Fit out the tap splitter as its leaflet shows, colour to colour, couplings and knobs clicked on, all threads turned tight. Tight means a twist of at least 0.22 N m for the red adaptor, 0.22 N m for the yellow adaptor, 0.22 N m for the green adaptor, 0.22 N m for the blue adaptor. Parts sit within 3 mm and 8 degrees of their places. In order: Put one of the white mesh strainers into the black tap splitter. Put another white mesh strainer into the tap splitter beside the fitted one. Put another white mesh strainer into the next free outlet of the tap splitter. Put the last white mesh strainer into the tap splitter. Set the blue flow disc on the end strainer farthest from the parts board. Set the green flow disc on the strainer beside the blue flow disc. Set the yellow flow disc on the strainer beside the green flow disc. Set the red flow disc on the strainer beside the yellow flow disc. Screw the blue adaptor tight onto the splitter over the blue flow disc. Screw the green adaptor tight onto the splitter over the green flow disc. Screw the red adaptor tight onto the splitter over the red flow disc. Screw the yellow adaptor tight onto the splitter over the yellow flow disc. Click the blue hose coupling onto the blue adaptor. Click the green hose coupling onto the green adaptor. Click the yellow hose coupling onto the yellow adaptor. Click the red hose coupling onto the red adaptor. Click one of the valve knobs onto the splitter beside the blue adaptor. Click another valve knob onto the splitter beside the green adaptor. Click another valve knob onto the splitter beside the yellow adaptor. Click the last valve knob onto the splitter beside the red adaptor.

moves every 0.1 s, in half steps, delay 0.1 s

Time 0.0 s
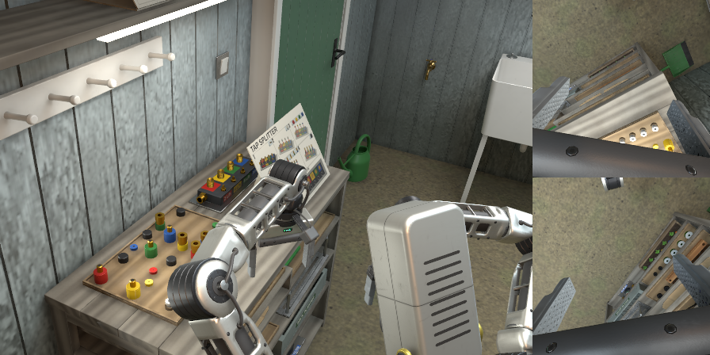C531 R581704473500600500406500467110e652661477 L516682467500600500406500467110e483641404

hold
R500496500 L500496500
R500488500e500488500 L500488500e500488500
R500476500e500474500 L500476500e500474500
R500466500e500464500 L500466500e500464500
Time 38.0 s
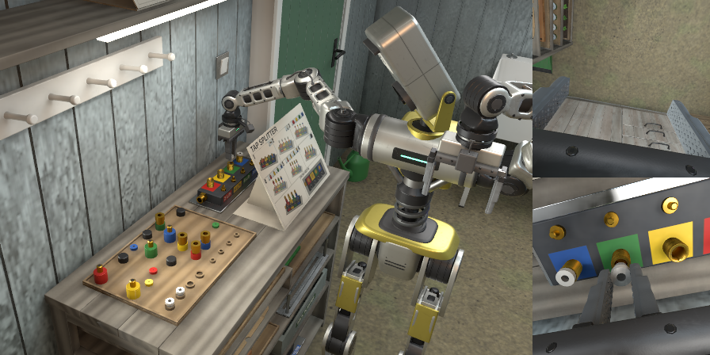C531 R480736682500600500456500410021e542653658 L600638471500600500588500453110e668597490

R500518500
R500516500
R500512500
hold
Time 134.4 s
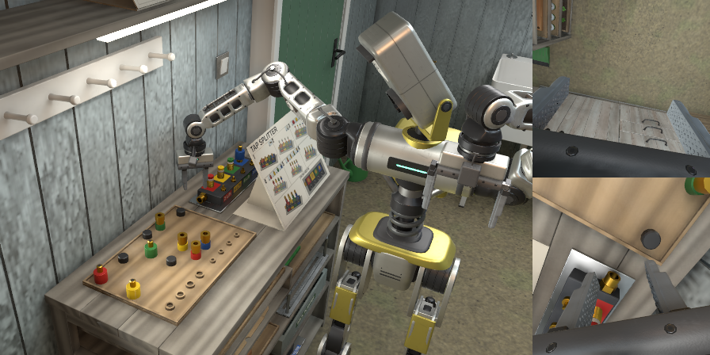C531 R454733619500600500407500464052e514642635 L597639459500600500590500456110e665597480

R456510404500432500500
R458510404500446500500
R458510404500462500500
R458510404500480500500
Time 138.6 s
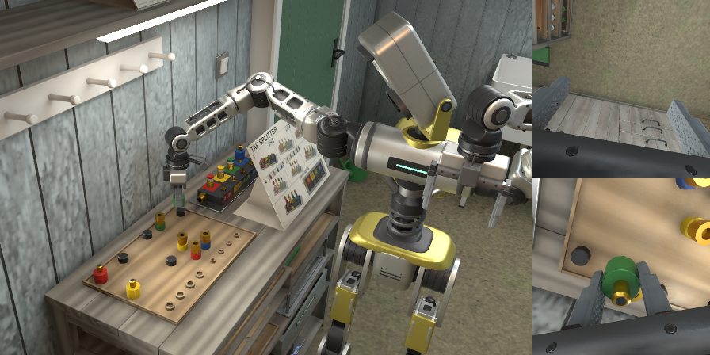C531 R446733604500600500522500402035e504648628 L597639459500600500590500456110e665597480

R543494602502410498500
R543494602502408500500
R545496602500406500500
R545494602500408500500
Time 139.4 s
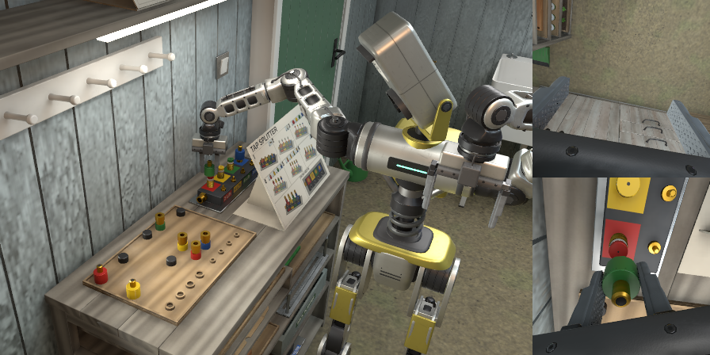C531 R464731646500600500600500492035e531648643 L597638459500600500590500456110e665597480

R545494602500428500500
R543494602502438500500
R541494598502448498500e512508502
R536496581500468500500e504506501
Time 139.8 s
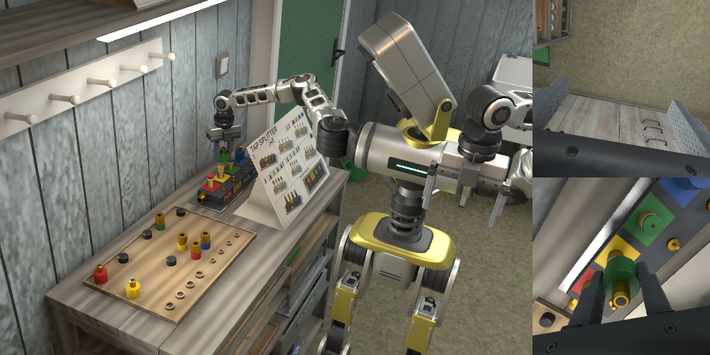C531 R475730671500600500588500548035e539653645 L597638459500600500590500456110e665597480

R527498559
R513498532
R502498510
R500500500502500498500
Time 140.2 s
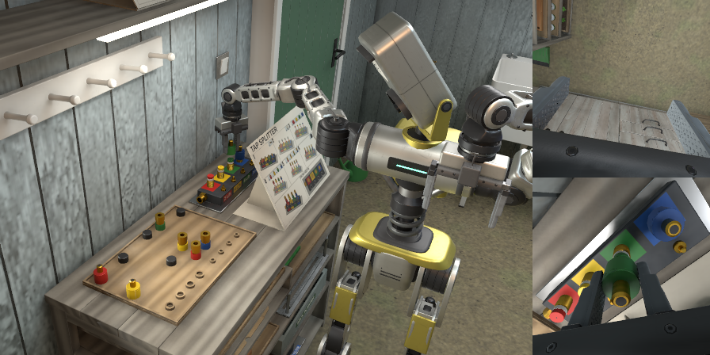C531 R480729682500600499583501556035e539654646 L597638459500600500590500456110e665597480

R500500500
R500502500
R500516500
R500530498
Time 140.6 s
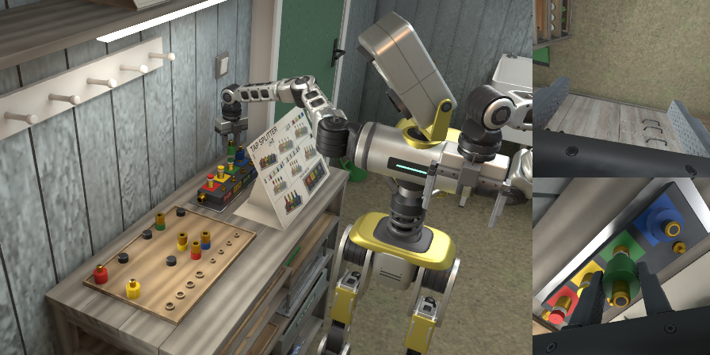C531 R480730682500600500583500556035e539654645 L597638459500600500590500456110e665597480

R500530498
R500524500
R500520500
R500520500
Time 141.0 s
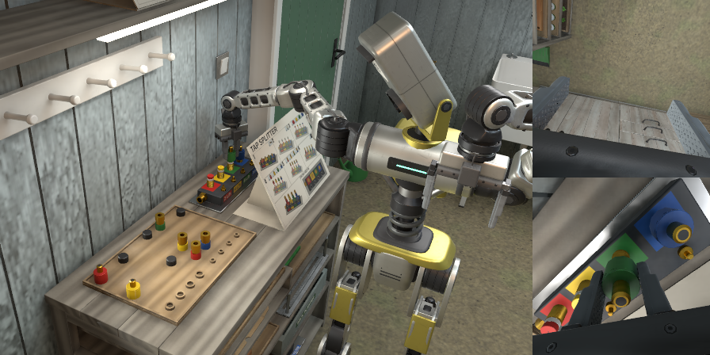C531 R480736682500600500583500556035e538658645 L597638459500600500590500456110e665597480

R500518500
R500516500
hold
R500502500
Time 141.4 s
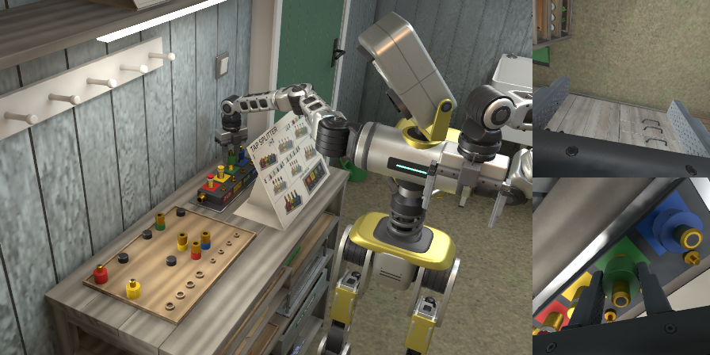C531 R480740682500600500583500556035e537661645 L597639459500600500590500456110e665597480

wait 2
R500504500
R500508500500508500500
R500506500500544500500
R500502502500582500500
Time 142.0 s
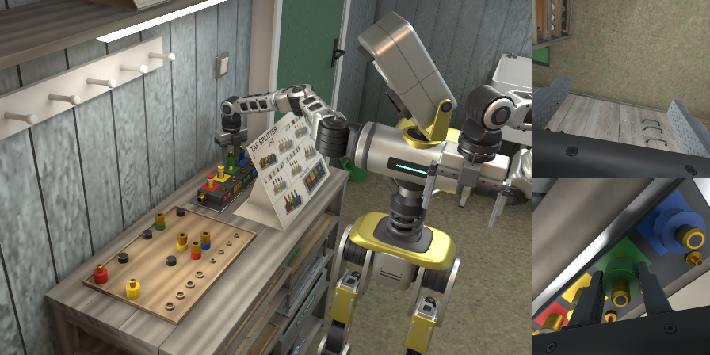C531 R480741682500600500584500554036e537661645 L597639459500600500590500456110e665597480

R500502502500598500500e496488497
R500502502500602500500
R500502502500604500500
R500502502500604500500
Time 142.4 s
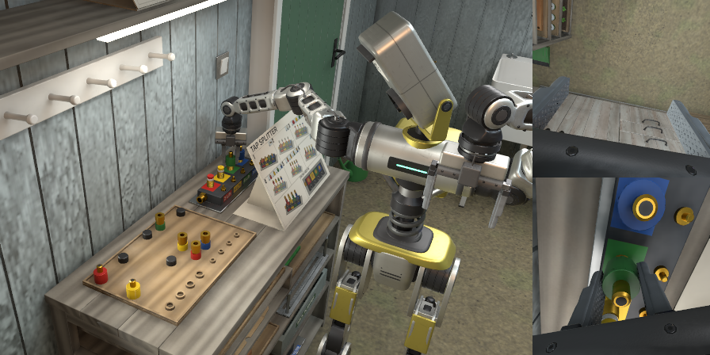C531 R480741682500600500600500499035e536660645 L597638459500600500590500456110e665597480

R500502502500604500500
R500502502502604500500e496490499
R500502502502602500500
R500502502500602500500
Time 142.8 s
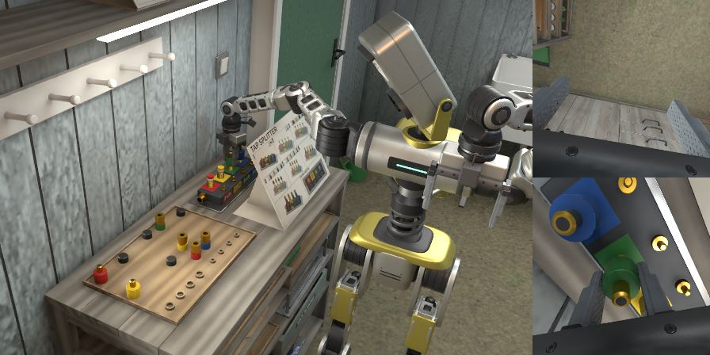C531 R480741682500600500562500422035e535659645 L597638459500600500590500456110e665597480

R500502502500602500500e496490497
R500502502502604500500
R500502500502604500500
R500502500502602500500
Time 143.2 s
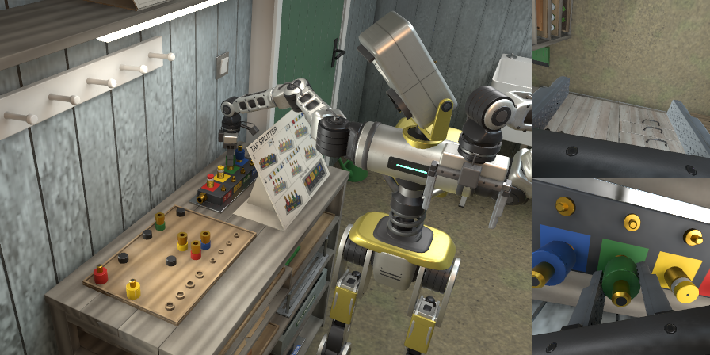C531 R480741682500600500500500400035e534657644 L597639459500600500590500456110e665597479

R500502500502602500500e490486496 Le498500500
R500502500502604500500
R500502500502604500500
R500502500500602500500
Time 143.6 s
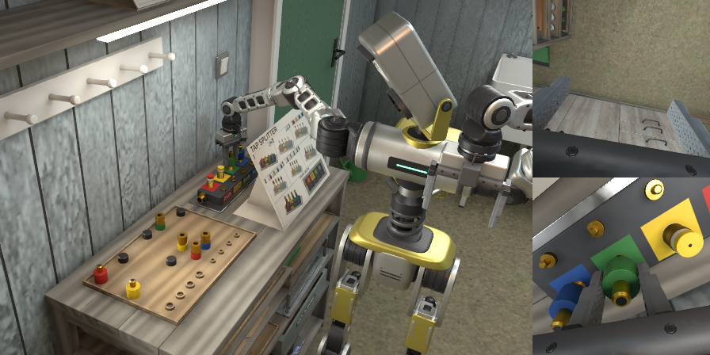C531 R480741682500600500423500437035e533654644 L597639459500600500590500456110e665597480

R500502500500602500500e486486496
R500502500500602500500
R500502500500604500500
R500502500500604500500
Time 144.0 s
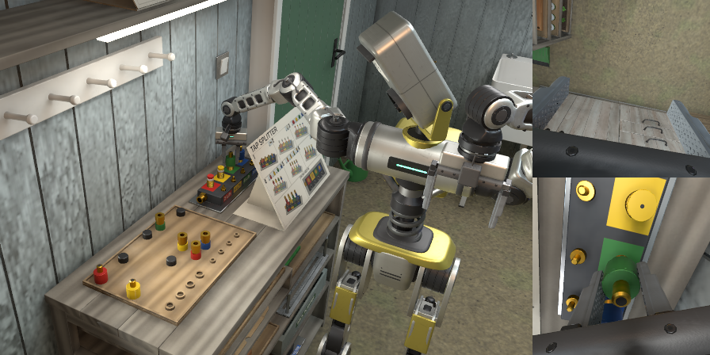C531 R480741682500600500400500509035e531652643 L597639459500600500590500456110e665597480

R500502500500602500500
R500502500500602500500
R500502500500604500500
R500502500500604500500
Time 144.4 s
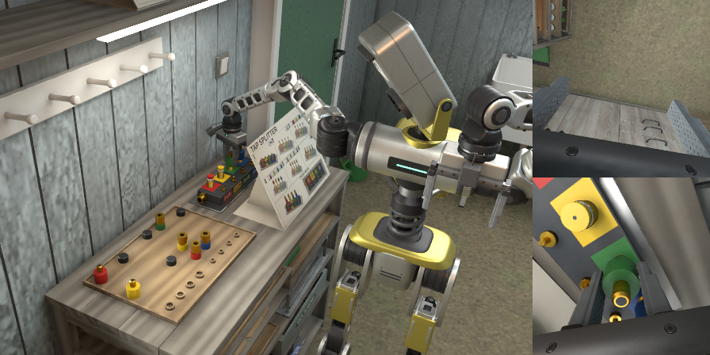C531 R480741682500600500436500577035e529650643 L597639459500600500590500456110e665597480

R500502500500602500500
R500502500500596500500
R500502500500560500500
hold
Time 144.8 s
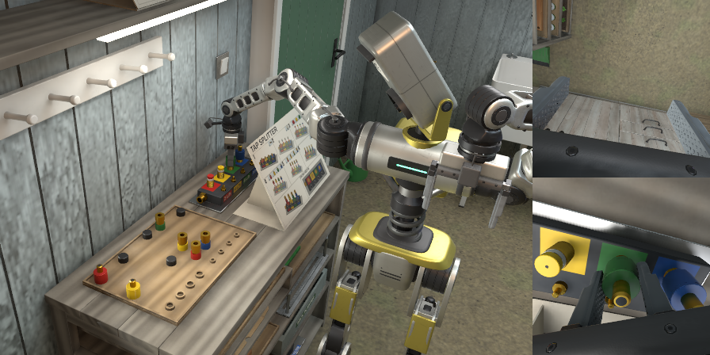C531 R480741682500600500498500600035e526648642 L597639459500600500590500456110e665597480

hold
R500502500500500500500
hold
R500502500500500500510
R500500500
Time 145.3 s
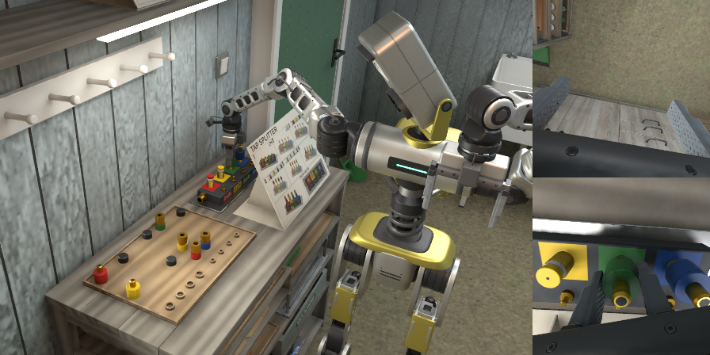C531 R480741682500600500516500599035e526648641 L597639459500600500590500456110e665597480

R498498500500492500500
R498498502500456500500
R500500502500418500500
R502500500500400500500
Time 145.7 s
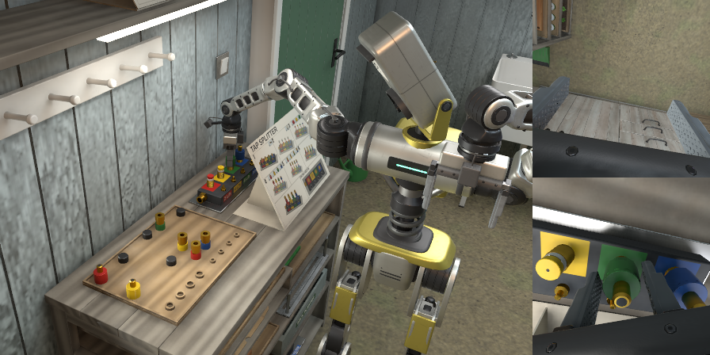C531 R480741682500600500493500600045e527648642 L597639459500600500590500456110e665597480

R500500500500398500500
R500500500500398500500
R500500500500398500500
R500500500500398498500e508508501
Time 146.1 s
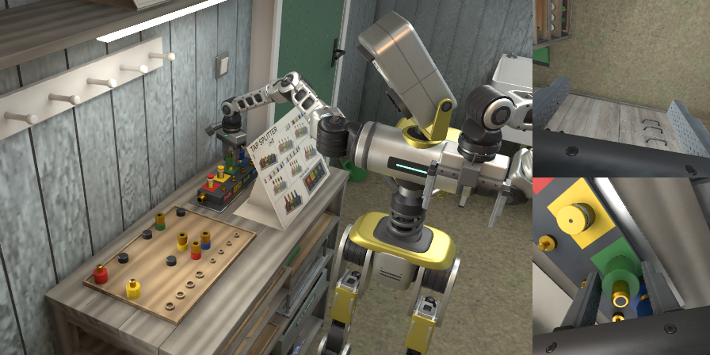C531 R480741682500600500425500566045e530651643 L597638459500600500590500456110e665597480

R500500500500398498500
R500500500500396500500
R502500500500396500500
R500500500500398500500e504508503
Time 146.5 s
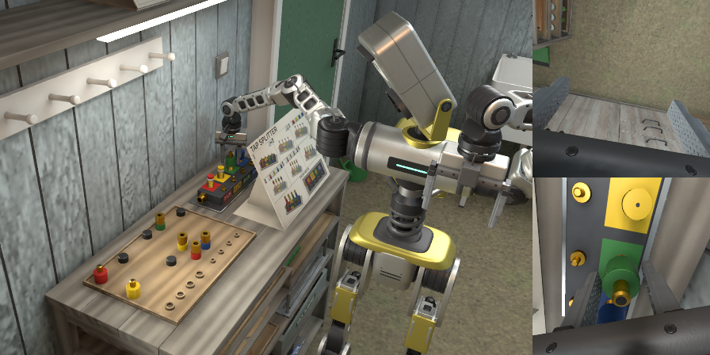C531 R480741682500600500400500494045e532654644 L597639459500600500590500456110e665597480

R500500500500398500500
R498500500500398500500
R500500500500398498500
R500500500500396498500
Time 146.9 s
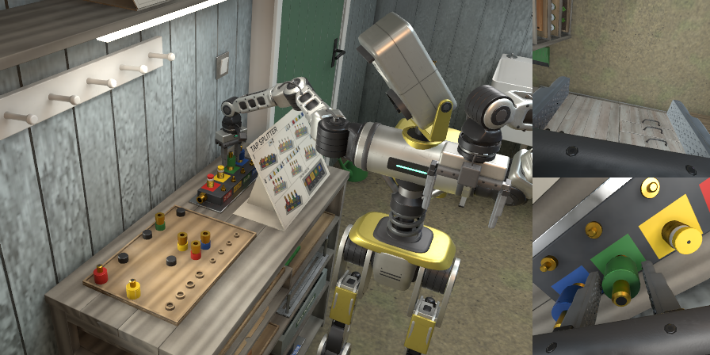C531 R480741682500600500432500426045e534656644 L597638459500600500590500456110e665597480

R500500500500396500500e506506501
R500500500500398500500
R500500500500398500500
R500502500500398500500
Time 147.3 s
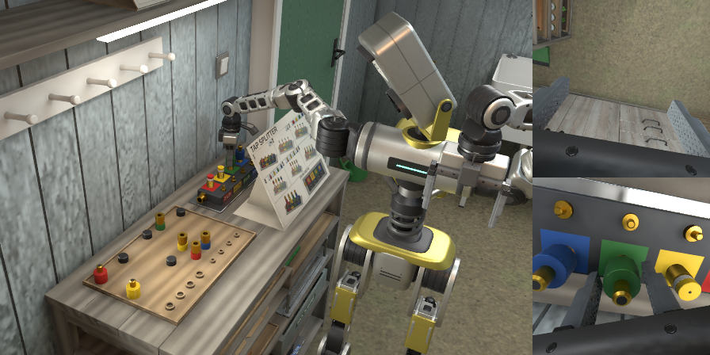C531 R480741682500600500494500400045e535658645 L597638459500600500590500456110e665597480

R500500500500398500500e504506501
R500500500500398498500
R500500500500396500500
R500500500500396500500
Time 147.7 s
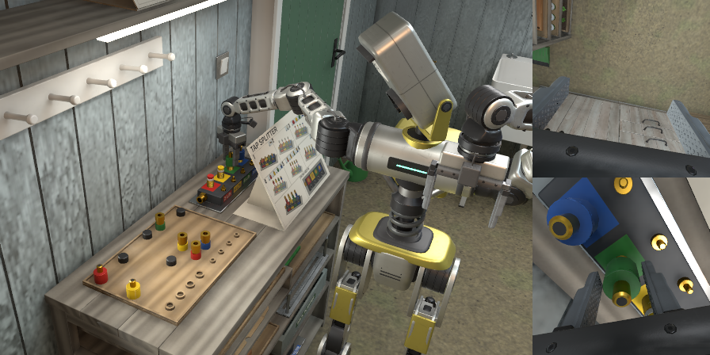C531 R480741682500600500573500432045e536660645 L597639459500600500590500456110e665597480

R502500500500404500500e502500500
R500500500500442500500
R500500500500480500500
hold
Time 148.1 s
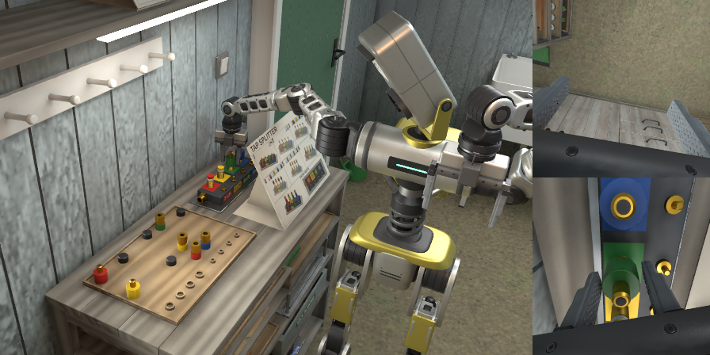C531 R480741682500600500598500480045e537660645 L597638459500600500590500456110e665597480

R500500500500500500481
hold
hold
hold
R500500500500508500500
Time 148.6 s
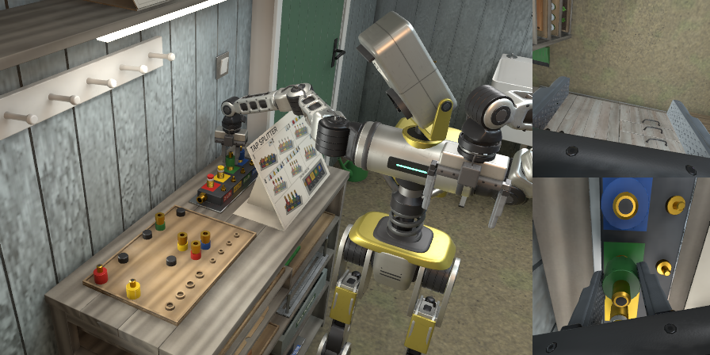C531 R480741682500600500598500481035e537660645 L597639459500600500590500456110e665597480

R500500500500544500500
R500500500500582500500
R500500500500598500500
R500500500500602500500
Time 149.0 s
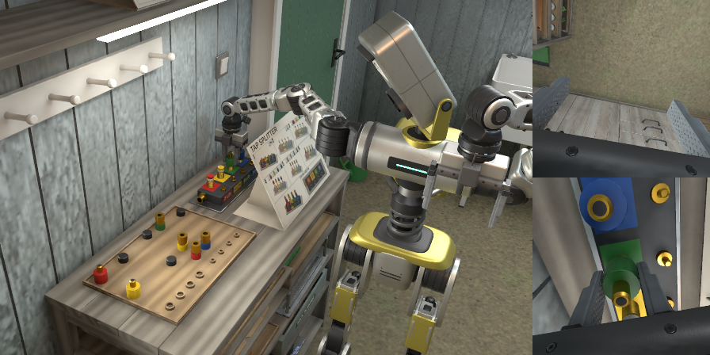C531 R480741682500600500587500451035e537660645 L597639459500600500590500456110e665597480

R500500500500604500500
R500500500500604500500e494488499
R500500500500602500500
R500500500500602500500
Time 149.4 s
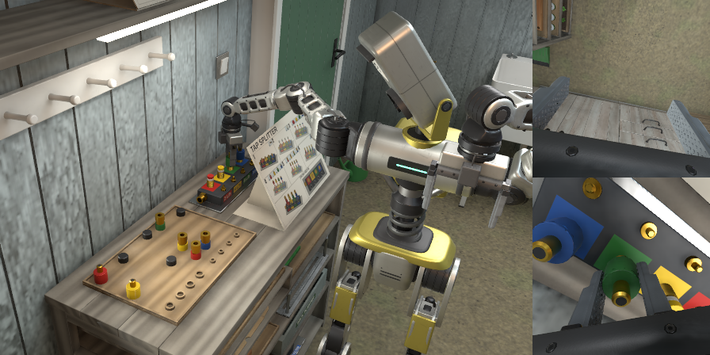C531 R480741682500600500527500404035e536659645 L597639459500600500590500456110e665597480

R500500500500604500500
R500500500500604500500e492488499
R500500502500602500500
R500500502500602500500
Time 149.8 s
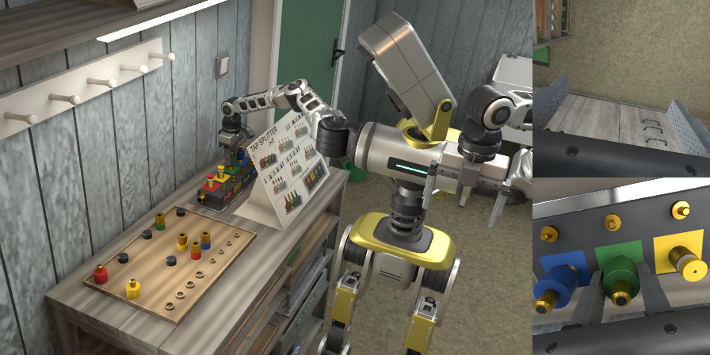C531 R480741682500600500452500412035e535657645 L597638459500600500590500456110e665597480

R500500502500604500500
R500500502500604500500e490488496
R500500502500602500500
R500500502500602500500
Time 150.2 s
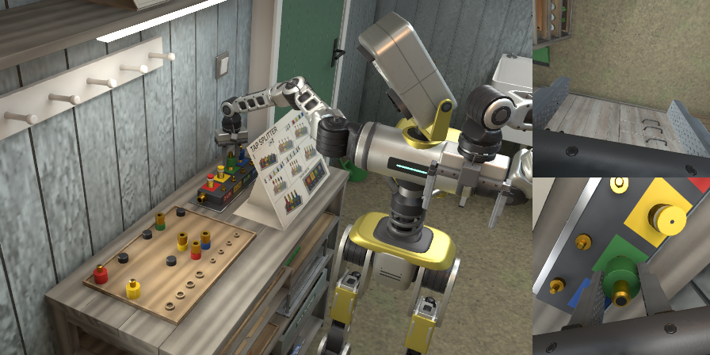C531 R480741682500600500404500471035e533655644 L597638459500600500590500456110e665597480

R500500502500604500500
R500500502500604500500e491486495
R500500502502602500500
R500500502502602500500
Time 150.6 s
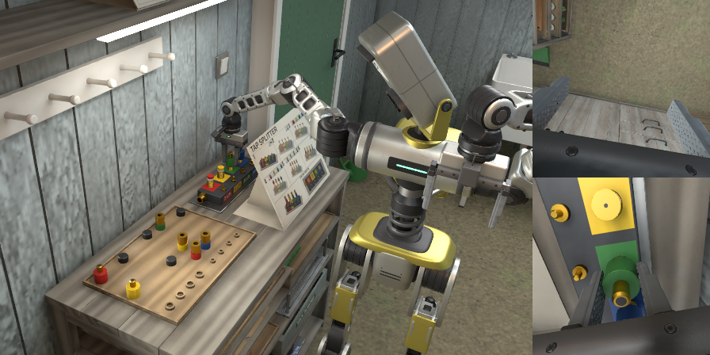C531 R480741682500600500412500547035e531653643 L597639459500600500590500456110e665597480

R500500502500602500500
R500500502500602500500
R500500502502604500500e483484493
R500500500502596500500
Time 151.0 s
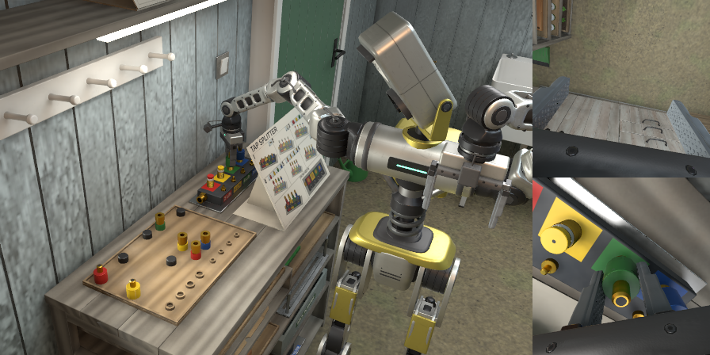C531 R480741682500600500460500592035e529651643 L597639459500600500590500456110e665597480

R500500500500560500500
hold
hold
hold
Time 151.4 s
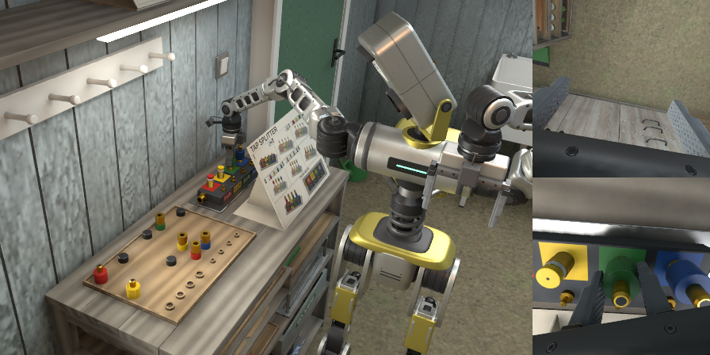C531 R480741682500600500516500599035e527649642 L597638459500600500590500456110e665597480

R500500500502500500510
hold
R500498500
hold
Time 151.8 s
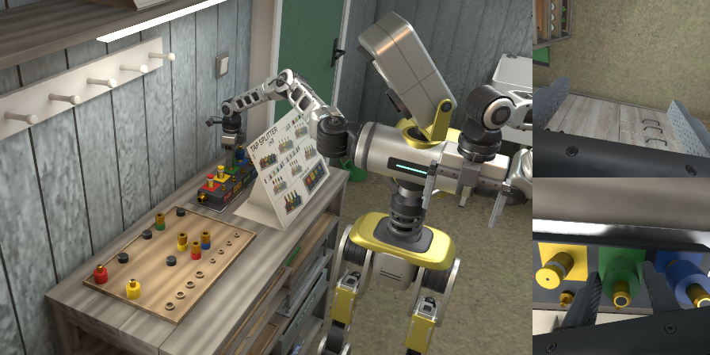C531 R480741682500600500516500599045e527648642 L597638459500600500590500456110e665597480

R500500500500476500500
R500500500500436500500
R500500500500408500500
R500500500500398500500
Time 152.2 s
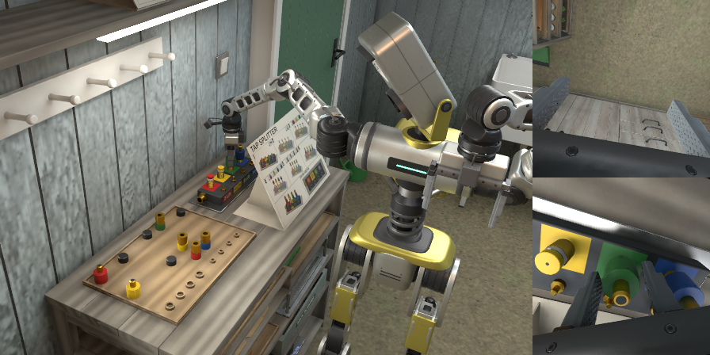C531 R480741682500600500493500600045e528649642 L597639459500600500590500456110e665597480

R500502500500398498500e510512504
R500502500500398498500
R500500500500396500500
R500500500498396500500e510510502
